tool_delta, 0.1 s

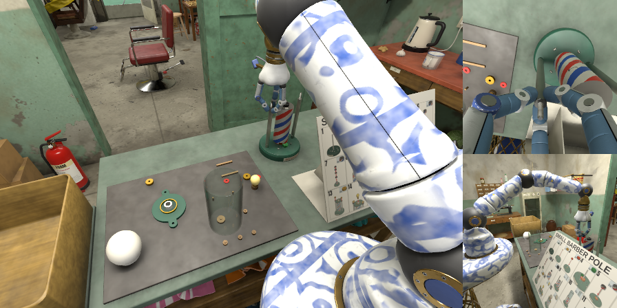R 123 389 665, 0 100 -1, 100 0 8, 9, tips 0 -11 146, 10 7 147, -11 7 146. Base. Camera 589, -1 66 75, 100 1 0

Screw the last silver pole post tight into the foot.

R500500498500500558491t500508495i488491492m514492492 B500500500
